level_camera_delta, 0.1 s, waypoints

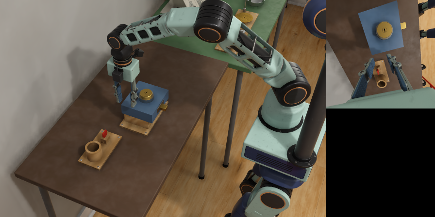R -138 1143 1153, 0 100 1, 91 0 -42, 45. Base. Camera 1299, 0 72 70, 100 0 0

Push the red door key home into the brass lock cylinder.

R440530440500500500497 B500500500
